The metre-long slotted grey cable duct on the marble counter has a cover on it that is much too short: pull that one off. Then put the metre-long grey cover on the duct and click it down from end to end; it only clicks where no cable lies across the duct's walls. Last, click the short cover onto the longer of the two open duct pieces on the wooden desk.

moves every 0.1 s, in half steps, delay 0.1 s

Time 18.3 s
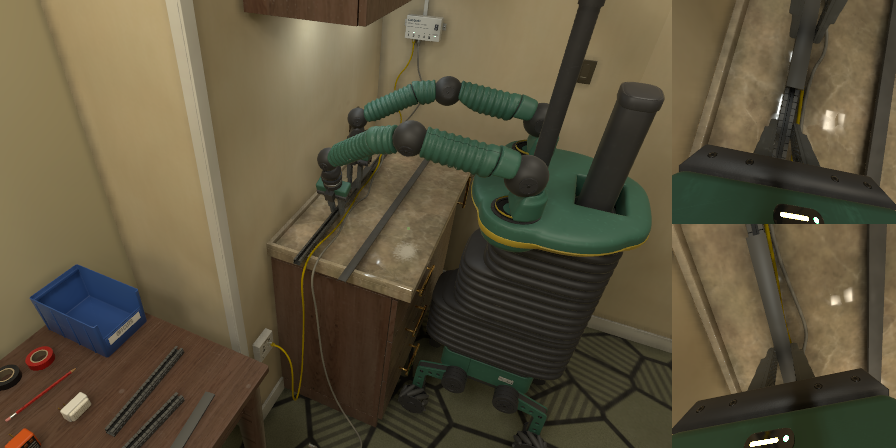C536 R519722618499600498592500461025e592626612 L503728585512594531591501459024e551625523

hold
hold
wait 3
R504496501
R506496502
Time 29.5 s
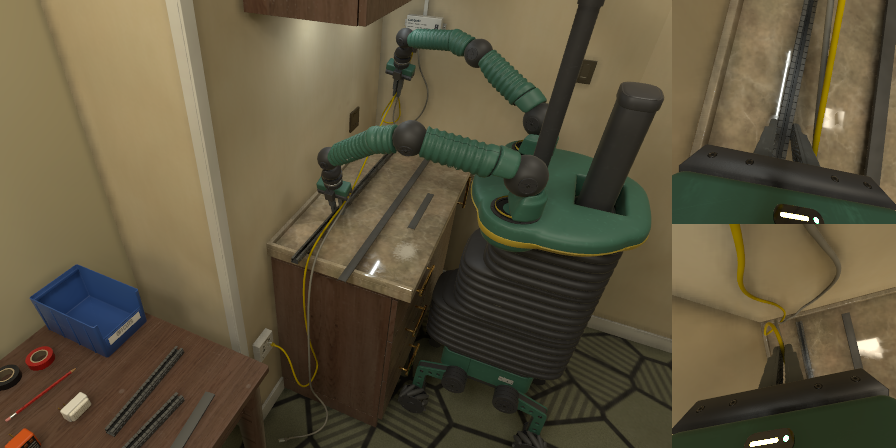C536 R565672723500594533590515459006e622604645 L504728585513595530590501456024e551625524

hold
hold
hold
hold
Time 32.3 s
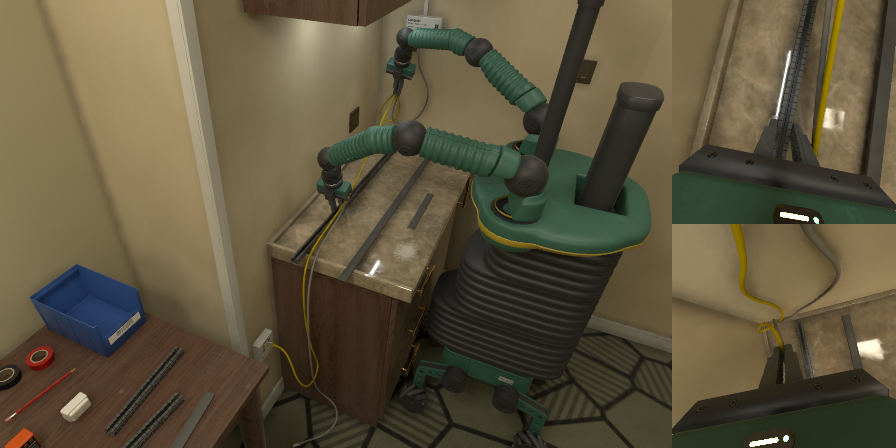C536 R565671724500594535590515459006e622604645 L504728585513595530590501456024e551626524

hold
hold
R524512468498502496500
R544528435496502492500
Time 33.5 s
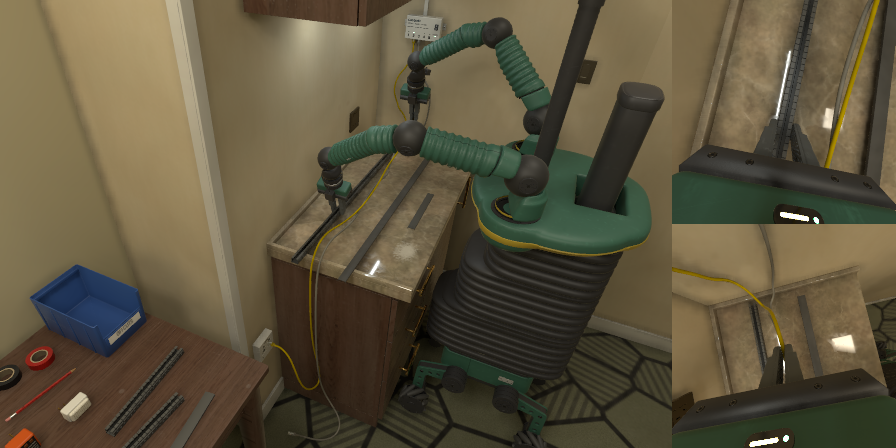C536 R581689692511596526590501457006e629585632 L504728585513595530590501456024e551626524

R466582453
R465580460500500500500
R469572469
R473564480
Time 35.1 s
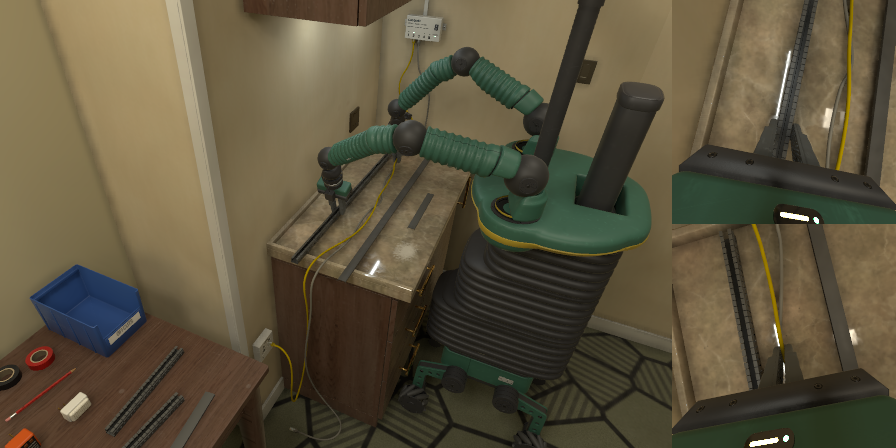C536 R566728680512596525590500457006e609609634 L504728585513595530590501456024e551626524

R501498498500500500524 L501496498500500500518
hold
R503496500
hold
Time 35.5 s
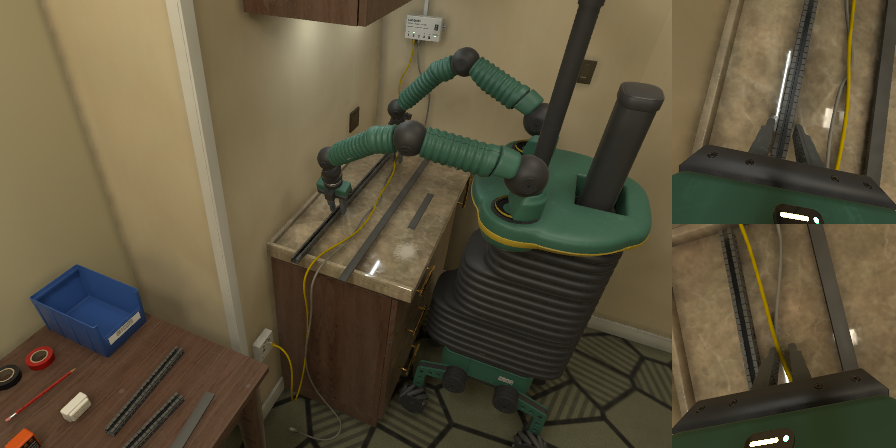C536 R566728680512596525590500457026e609609634 L504728585513595530590501456040e551626524

R503490500 L503492497
R503468497 L499476492
R503446497 L499460483
R511440496503500500500 L506452465493498505500
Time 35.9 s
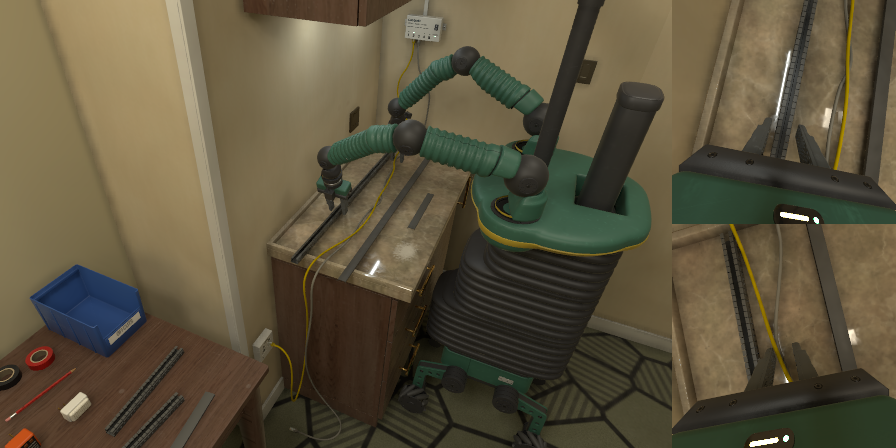C536 R566726680512596525590500457030e609607634 L504727585513595530590501456042e551624523

R519450493506502500503 L514458452484498510500
R529468490507502501500 L523468441477498515500
R532484490509500502504 L530480436472498518500
R533490491508500499500 L531484432469498518500
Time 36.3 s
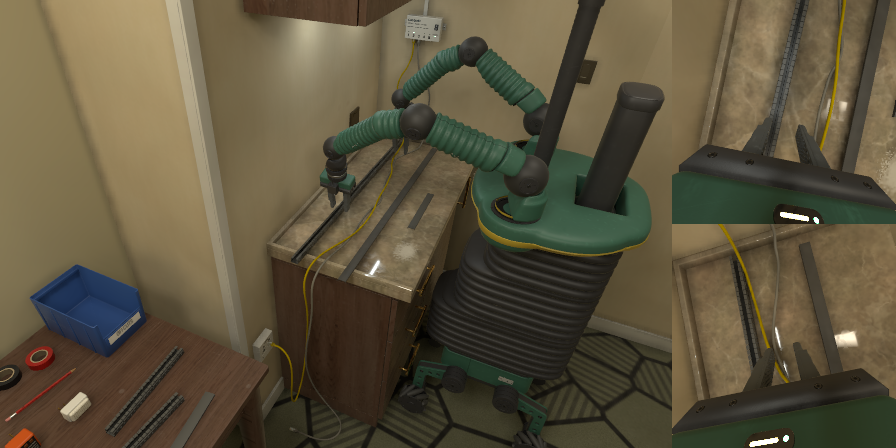C536 R570716679512595528590502456033e613599630 L506719576507598521590503457042e555611521

R533490491508500499500 L530484434467498517500
R532492490508500499500 L530482434467498517500
R533492489510500501503 L530482434469498518500
R533490489510502501500 L531482432469498518500
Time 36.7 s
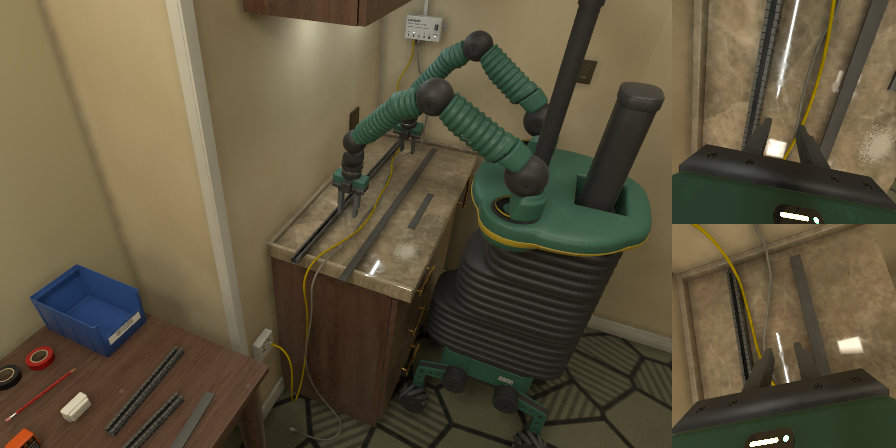C536 R576715677511593534590505457035e614593625 L512716562494600499590505458042e565597526

R533490489510502501500 L531482432469498518500
R532490490508500499500 L531480435468498520500
R532492490508500499504 L531480435466496519500
R532490490508500499500 L531480435466496519500
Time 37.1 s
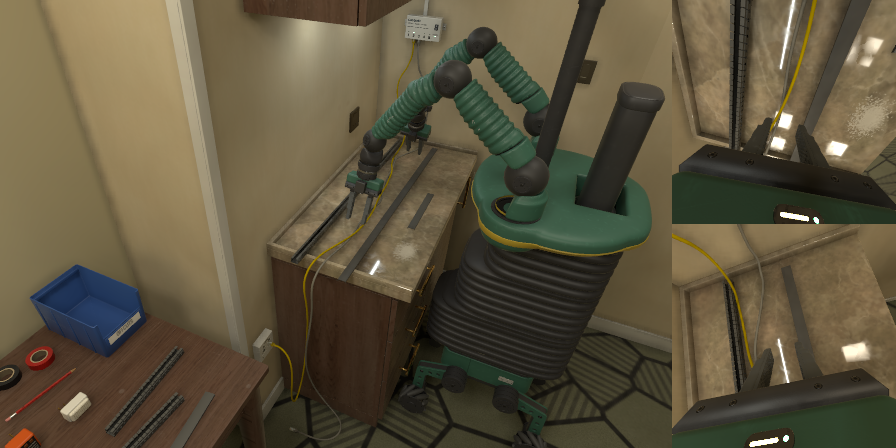C536 R583713675511591541590508457038e615589619 L519713548480596478590509458042e576589534

R532492490508500499500 L527482439470498517500
R521494494 L517488462481498510500
hold
hold
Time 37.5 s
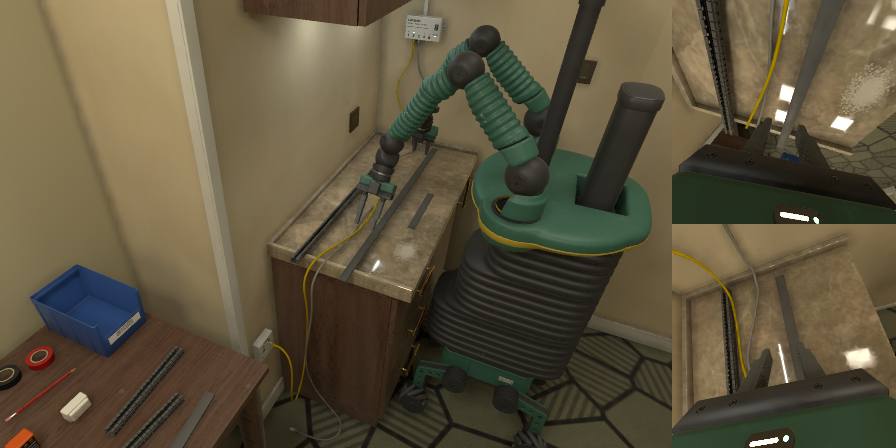C536 R589712674511589545590511457042e615587614 L524709537471587460590510458042e584587542

hold
hold
hold
hold
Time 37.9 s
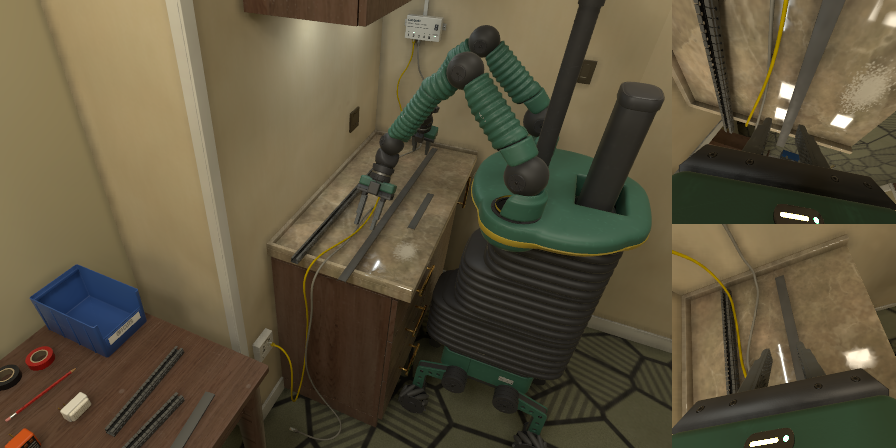C536 R589712674511589545590510457042e615587614 L524710537471587459590510458042e584587542

L504496498
hold
hold
R503498497 L503500500503502500500
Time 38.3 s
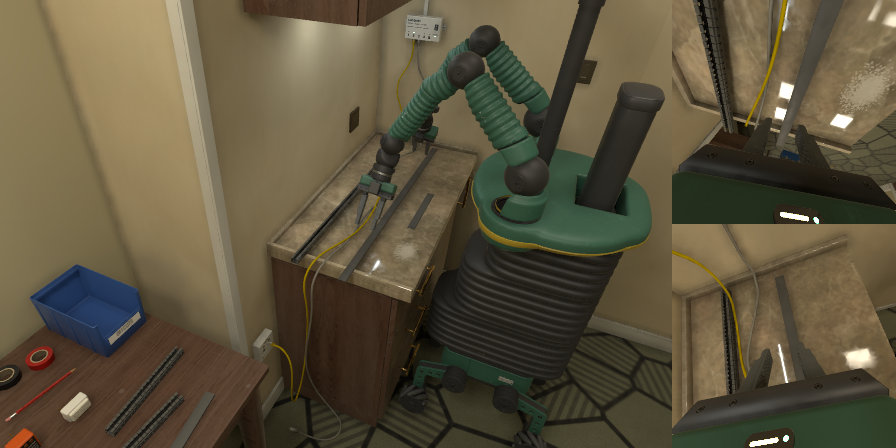C536 R589712674511589545590510457042e615587614 L524709537471587459590510458042e584587542

R502512491489500504500 L507512504512502492500
R502526488476500506500 L511526509521502484500
R502532488469498508500 L512534513527502481500
R502534486467498509500 L514534514527502481500
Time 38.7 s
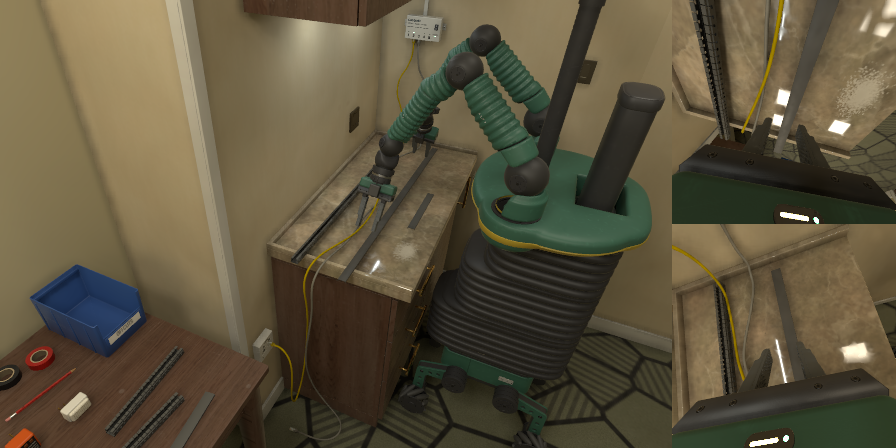C536 R589715673510592538590509457042e616587619 L525712538476591466590508458042e582586539

R503532484467498509500 L515532513527502481500
R503532484465498510497 L515532513528502479497
R503532484467498511497 L515534513528502479497
R502532486468498510500 L515532513527502481500
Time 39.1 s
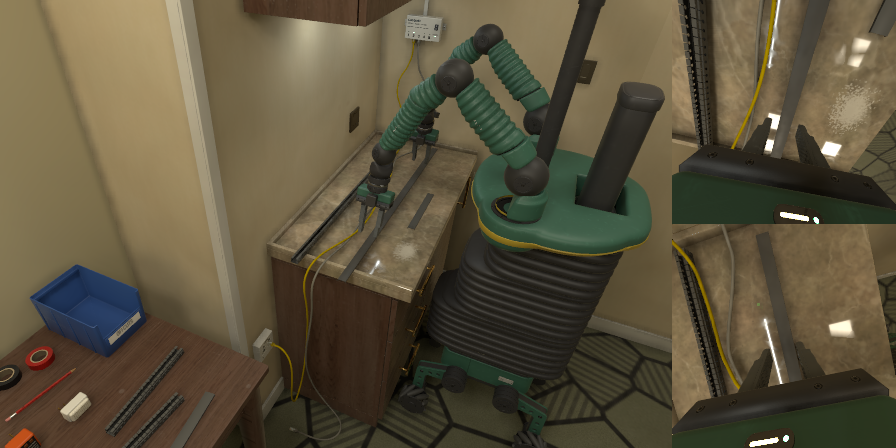C536 R589723670504599515590503457039e624591635 L528720541489598484590503458040e573588528

R502528488478500508500 L511528509519500487500
R501524493489500504500 L505524504511500493500
R501522496 L503522500
R501520498 L503522497
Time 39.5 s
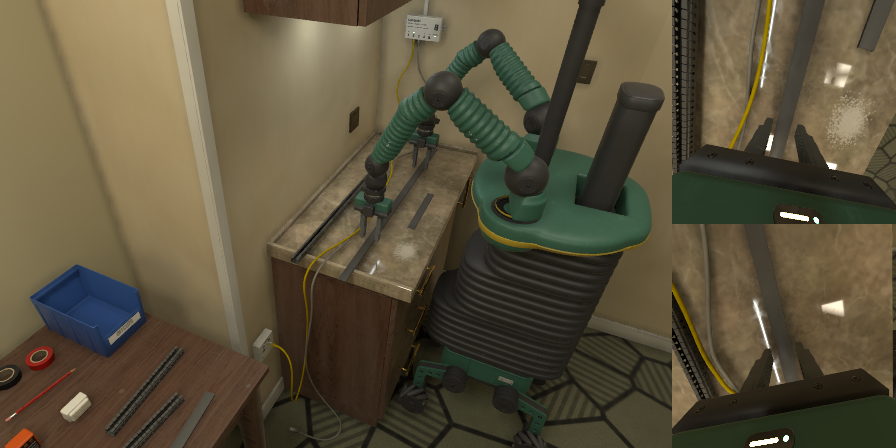C536 R589729668499600499590500457039e630597646 L530727544499600498590500457039e566593520

R501510498
L501502498
hold
R503496497500500500461 L503498497500500500461
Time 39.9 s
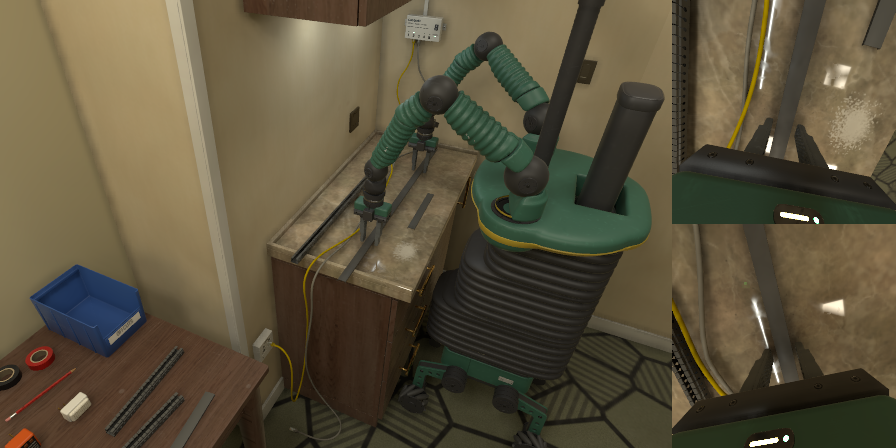C536 R589732668499600499590500457039e629600647 L530730544499600498590500457039e564595520

hold
R501498498
hold
hold
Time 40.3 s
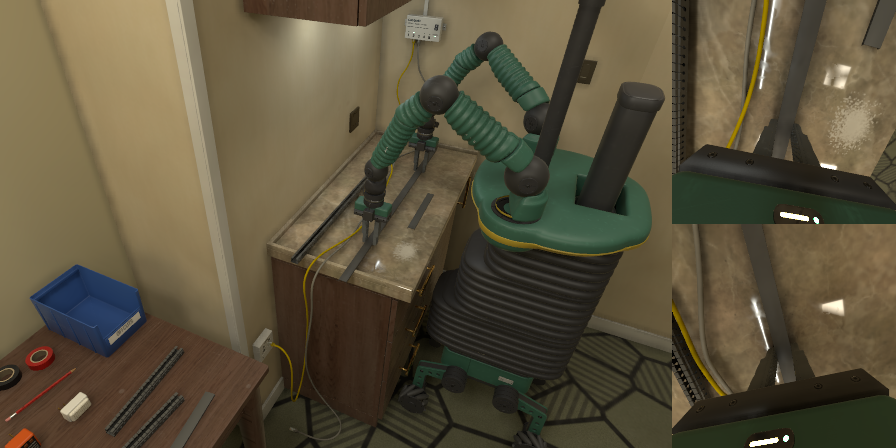C536 R589732668499600499590500457025e629599647 L530730543499600498590500457025e564595520

hold
hold
hold
L498498499
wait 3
R488480480 L488480480
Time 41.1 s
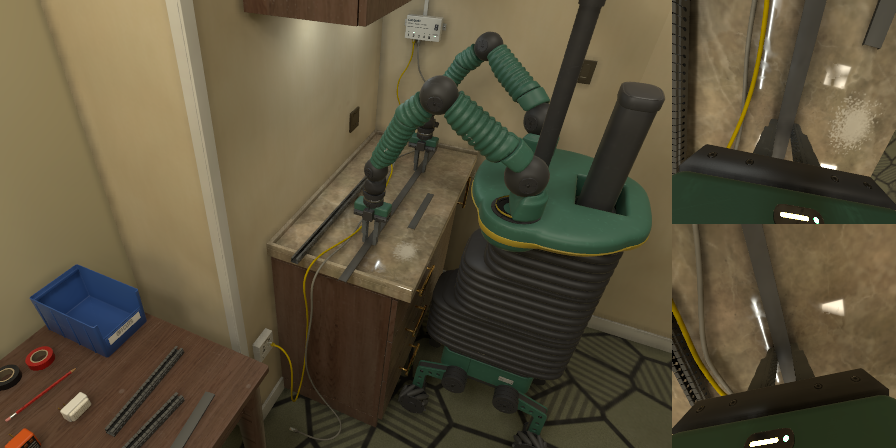C536 R589732668499600499590500457025e629600648 L530730543499600498590500457025e564595520

R475462458 L475460458
R461452438 L461452438
R454452427 L452456426
R447454424 L446458421
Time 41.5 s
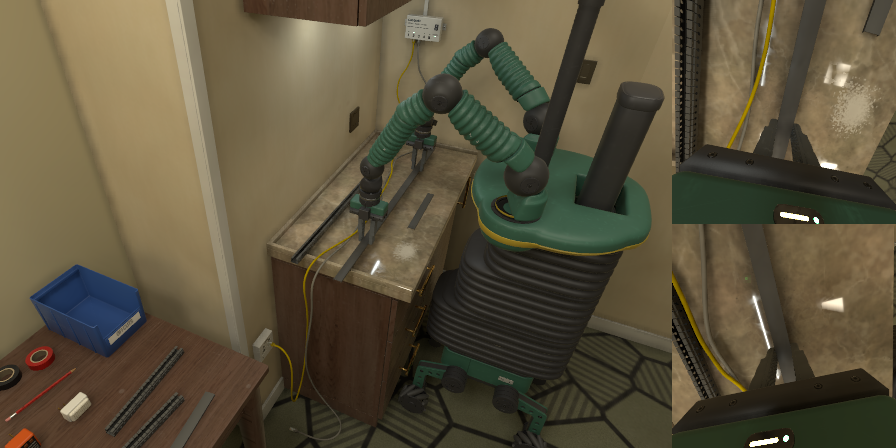C536 R584727661499600499590500457025e628595642 L525724537499600498590500457025e565592513

R441458427 L441460427
R432464448 L429464448
R421472473 L421472473
R417484503 L415484502
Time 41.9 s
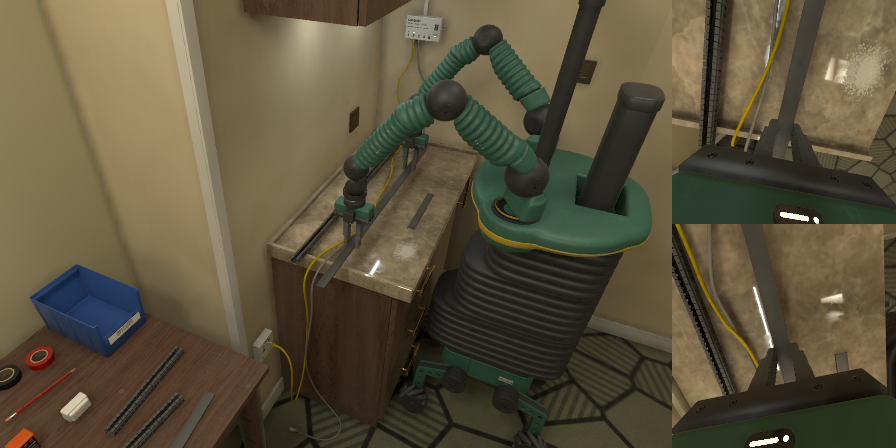C536 R572718646500600500590500456025e622591633 L513716522500600500590500457025e564592502

R417494524 L414494524497500503500
R418498535497500503500 L415498536
R425498533 L422496534
R454496521 L452496520
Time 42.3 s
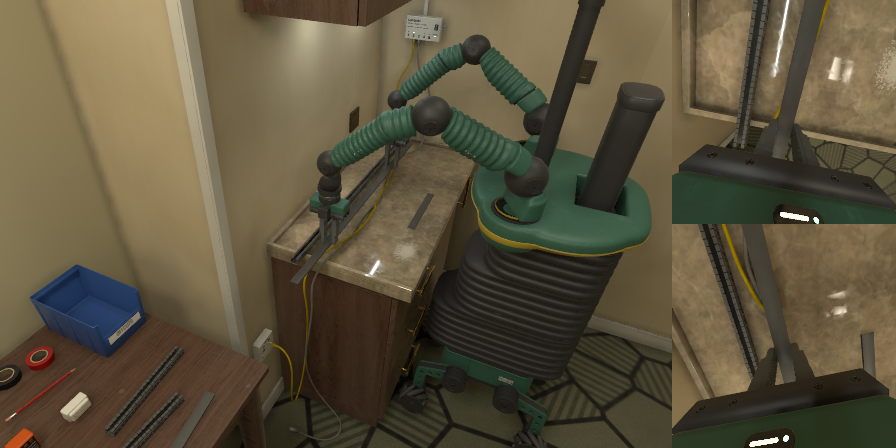C536 R554717649500600500590499456025e614600633 L495714525500600499590499457025e557603504

L482496506
hold
hold
R503496500
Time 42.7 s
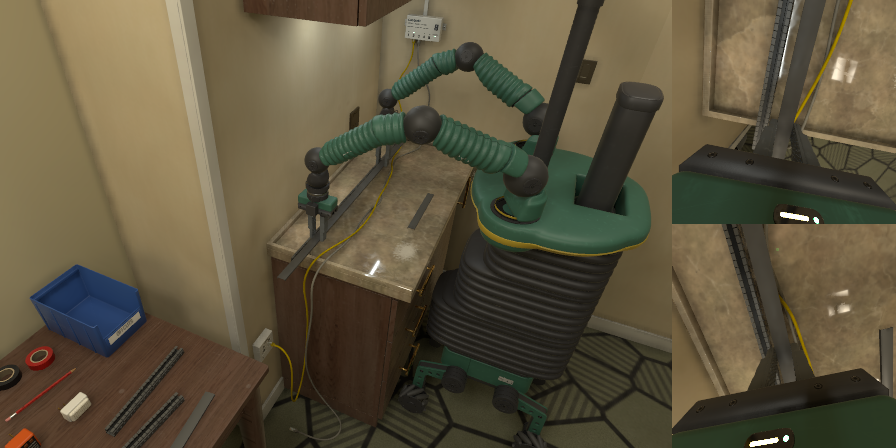C536 R548717652500600500590500456025e611604634 L488714528500600499590500456025e554608506

R494506516 L494506516
R484520544 L484520544
R483528567 L481530565
R485532576 L484532575
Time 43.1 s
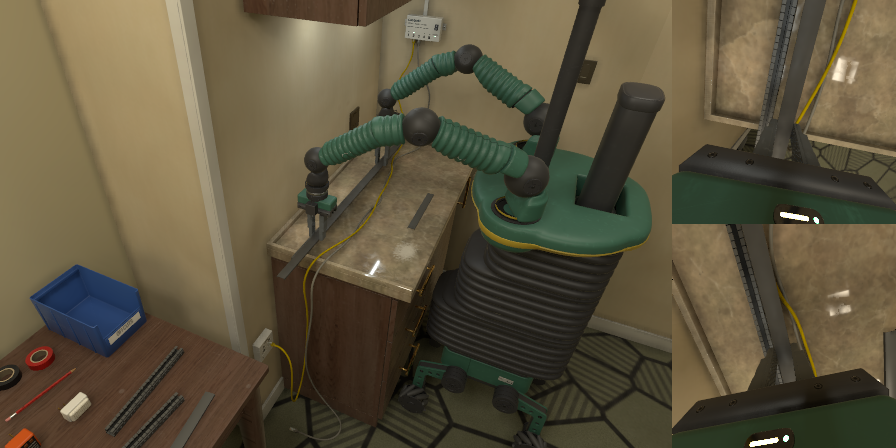C536 R546718655500600500590500457025e610609636 L487716532500600499590500457025e553612509

R500526578 L499526575
R517518579 L518518575
R529508574 L532508571
R533504567 L535504564
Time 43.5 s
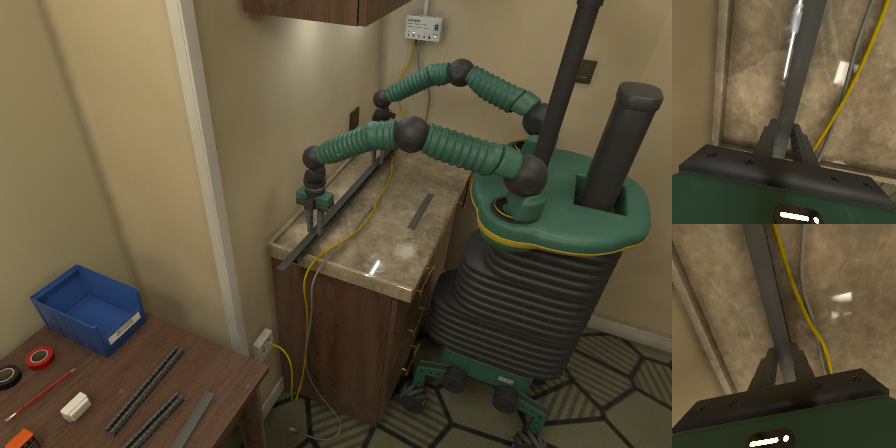C536 R545725672499600498590500457025e609621642 L485722548499600499590500457025e551620519

R531502560 L533502557
R530500554 L531502553
R528502542 L525502539
R520504520 L516506519
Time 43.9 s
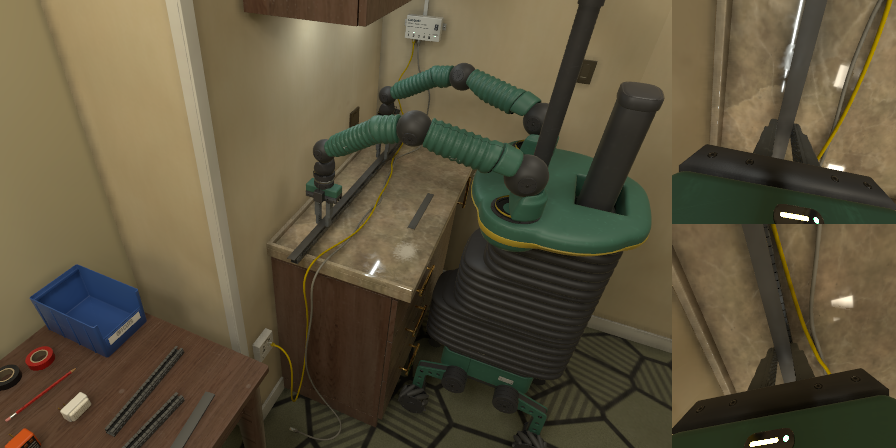C536 R551726685499600498590500457025e613626648 L492724561499600498590500457025e553619526

R513506503 L507506504
hold
R503498497501500498513 L501498496500502500513
hold
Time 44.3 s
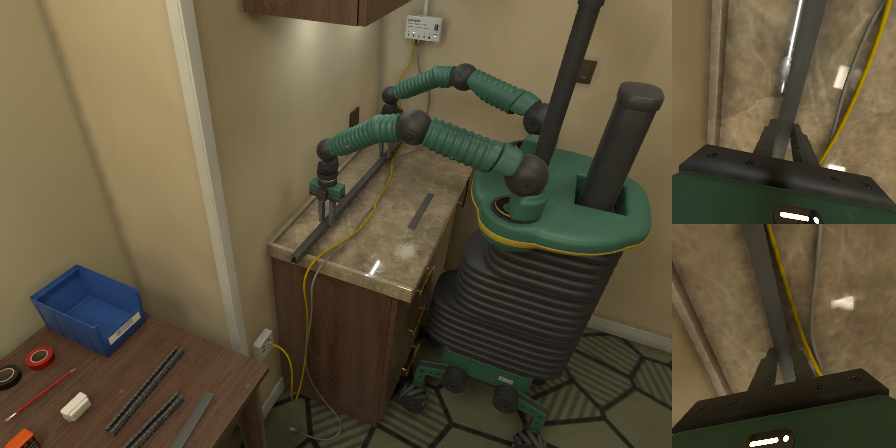C536 R553728688499600498590500457025e614626649 L494725564499600498590500457025e553620528

hold
hold
R501500496 L503500497
R501508496 L503508497
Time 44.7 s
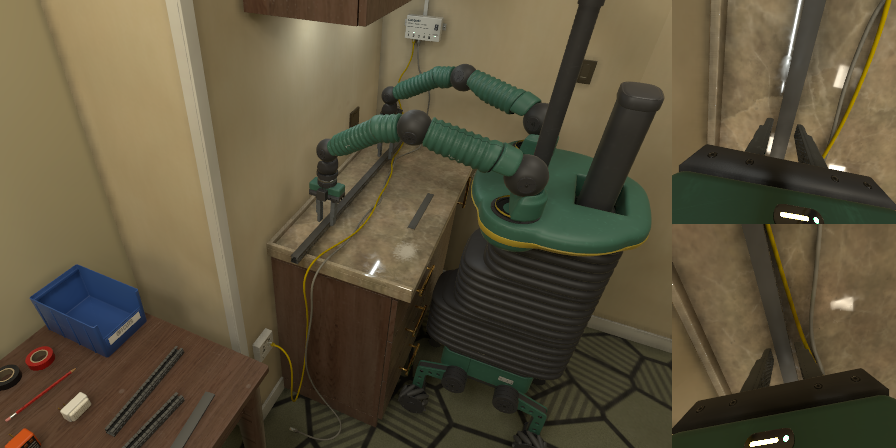C536 R554728688499600499590500457038e614627649 L493725564499600498590500456038e553620528

R501510498 L503510497
R501504498
hold
R503494497502500501462 L501496498500500500462
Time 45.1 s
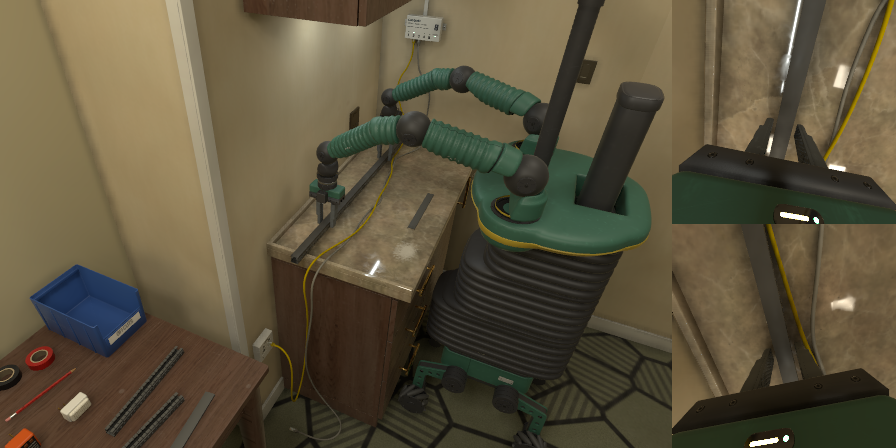C536 R553730688500600499590500457038e613628649 L494727564499600498590500456038e553621528

hold
hold
hold
R500498497
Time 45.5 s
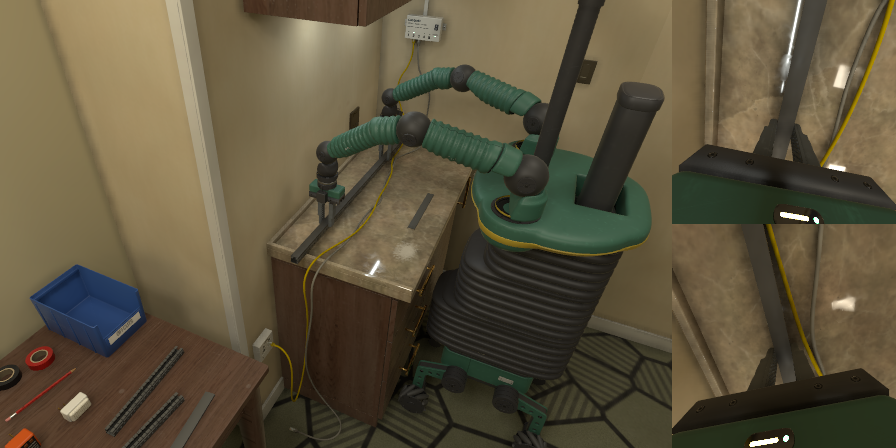C536 R554730688499600499590500457025e614627649 L493727564499600498590500456025e553621528

R494498500 L501498498500498500500
R489498504500498500500 L500498500
R492498504 L500498500500498500500
hold
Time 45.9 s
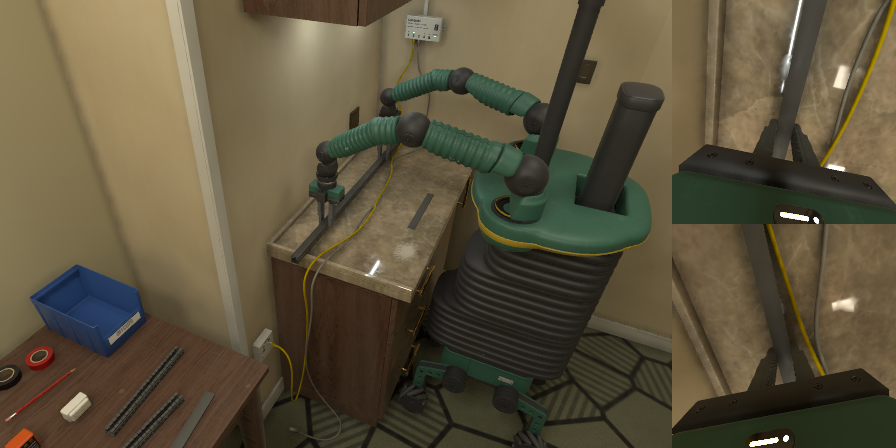C536 R552730689499600499591500458025e613630649 L493727564499600498590500457025e553622528

hold
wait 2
R501498498500500500510 L501498498500500500510
R501498498500500500509 L501498498500500500509
hold
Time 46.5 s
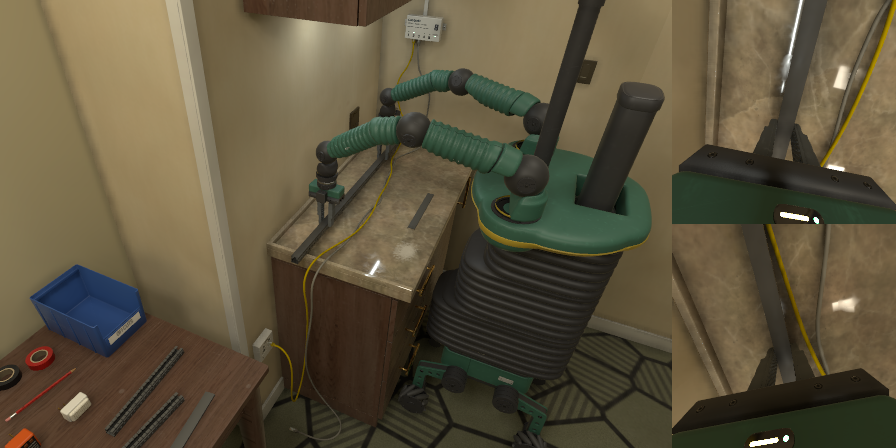C536 R552730689499600499591500458029e612631649 L493727564499600498590500457025e553622528

R503496497
R503492497 L503492497
R503476497 L504476498
R503460497 L503462500
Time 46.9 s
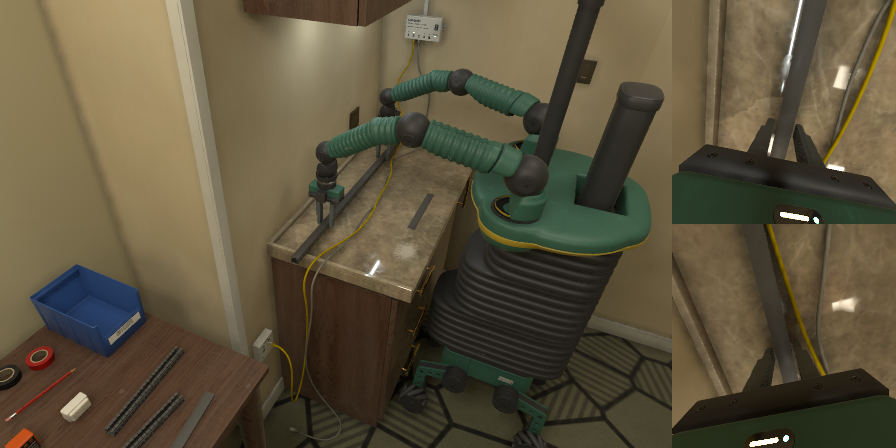C536 R552730689499600499591500458034e612631649 L493727564499600498590500457034e553622528

R503466497 L501468498
L503486497
hold
R501498498500500500466 L501498498500500500466
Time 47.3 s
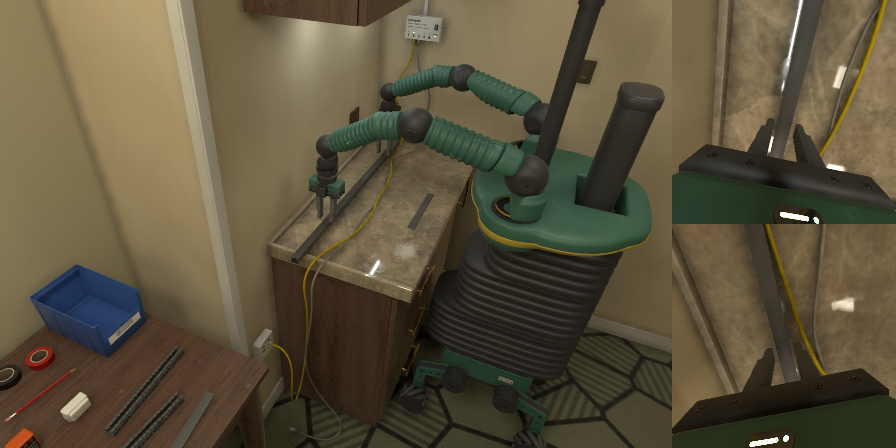C536 R552724689499600499591500458034e613627648 L493722564499600498590500457034e554618528

hold
hold
hold
hold
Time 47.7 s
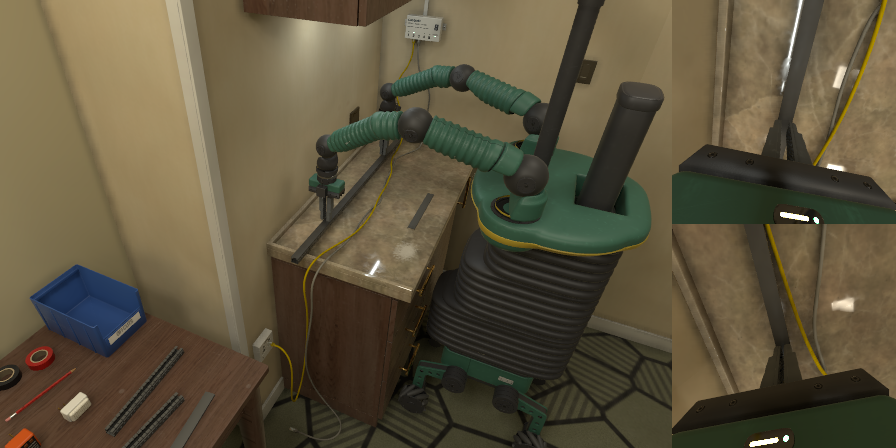C536 R552725689499600499591500458000e613627648 L493722564499600498590500457004e554618528

hold
R501498498 L501498498
R503504497 L501504498
R503508497 L501510498
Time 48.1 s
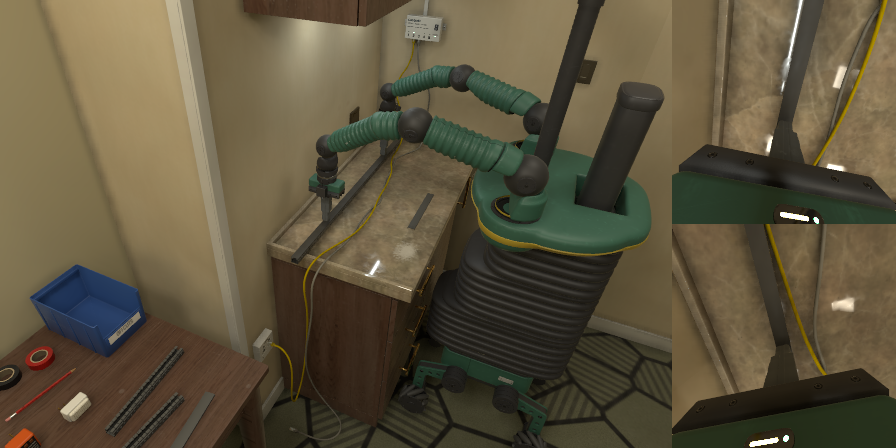C536 R552725689499600499591500458000e613627648 L493722564499600498590500457000e554618528

R503510497 L503512497
R501510498 L503512497
R501510498 L503510497
R501508498 L501510498
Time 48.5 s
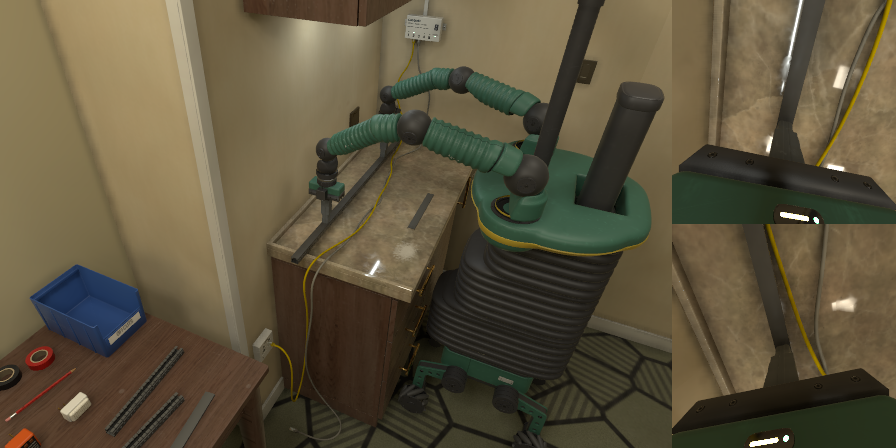C536 R552727689499600499591500458000e613629649 L493725564499600498590500457000e553620528

R501514498 L501516498
R501518498 L501520498
R501520498 L501522498
R501526498 L501526498
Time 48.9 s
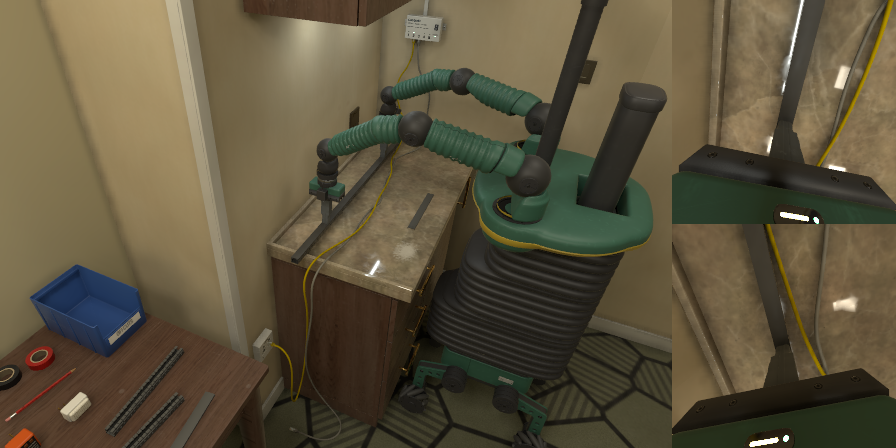C536 R552728689498600499591501458000e612630648 L493725564498600499590501457000e553621528

L503528500500500497500
hold
hold
R503504500 L503504500
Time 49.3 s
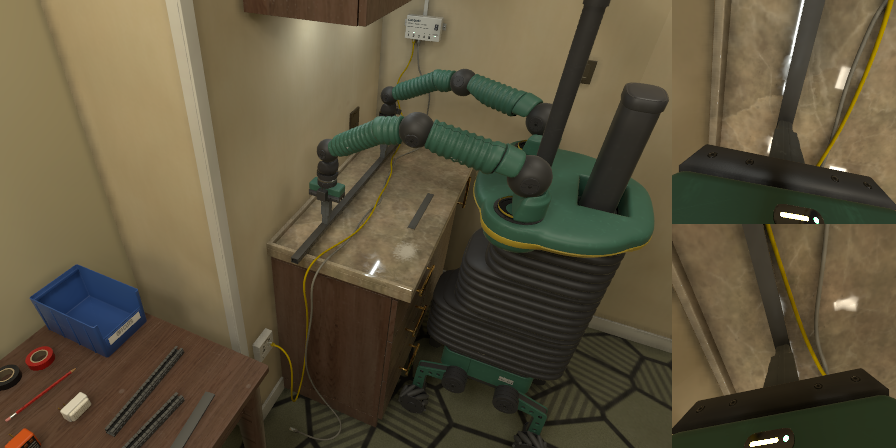C536 R552728688498600499591502458000e612631648 L493725564498600499590502457000e553622528

R501484493 L503484503
R486474464500500500500 L512476520500500500500
R470470430502500504500 L523472541503500505500
R462476405503500505500 L534482552504500508500
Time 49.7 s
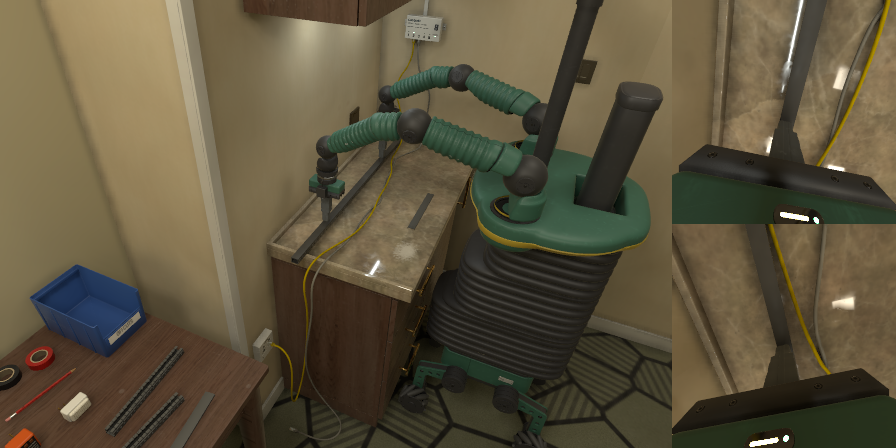C536 R549725684498600499591501458000e613626647 L494723567498600499590501457000e554619528

R456486397505500507500 L535492558503500505500
R451494396504500508500 L532498561503500505500
R452498399502500507500 L529500561503500505500
R455498402502500507500 L532500558505500507500
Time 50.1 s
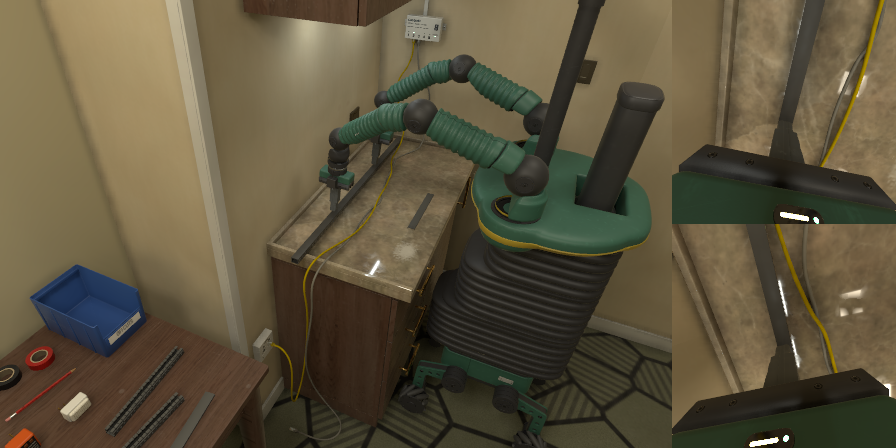C536 R539723663493600502590507458000e609616639 L500722580493600501590506457000e558615534

R461500410 L530502554505500507500
R475508443502500504500 L520512532
R491518477 L508520512
R498522496 L500520500
